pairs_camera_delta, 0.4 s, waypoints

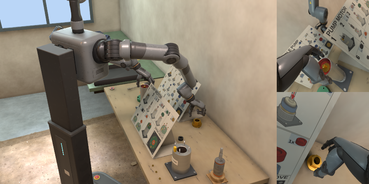R 387 150 1790, 2 88 47, 100 0 -4, 50, tips 17 1 124, 28 91 125, 6 44 75, -13 40 66. L 45 -42 1913, 1 88 47, -97 -10 21, 75, tips 17 -1 123, 28 -92 125, 6 -92 125, -13 -40 66. Base. Camera 1857, -2 -88 -48

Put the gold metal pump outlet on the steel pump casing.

R: position x=+0 y=+0 z=+0 grip=-1 thumb thumb_x=+0 thumb_y=+0 thumb_z=+0 index index_x=+0 index_y=-1 index_z=+0 middle middle_x=+0 middle_y=+0 middle_z=+0 ring ring_x=+0 ring_y=+0 ring_z=-1 | L: position x=+0 y=+1 z=+0 rotation rx=-1.0 ry=-42.8 rz=-23.4 grip=+1 thumb thumb_x=+0 thumb_y=+1 thumb_z=+0 index index_x=+0 index_y=+0 index_z=+0 middle middle_x=+0 middle_y=+0 middle_z=+0 ring ring_x=+0 ring_y=+0 ring_z=+0 | base forward=+0 left=+0 turn_left=+0.0
